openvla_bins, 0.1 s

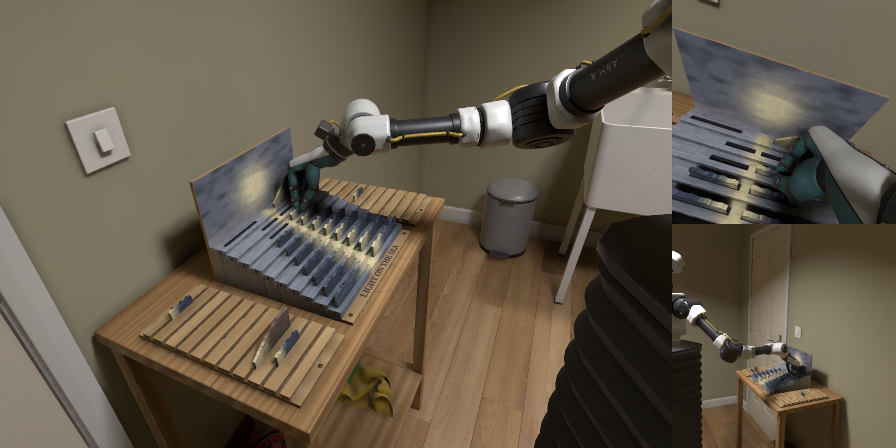R -80 -43 880, -19 95 25, -83 -29 48, 0, tips 15 36 124, 17 53 126, 6 45 65, -10 42 58, -22 41 52. Base. Camera 1354, -6 -85 -52

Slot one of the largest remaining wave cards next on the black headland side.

128 128 128 128 128 128 0 128 126 128 127 130 128 128 128 128 128 128 128 128 128 128 128 128 128
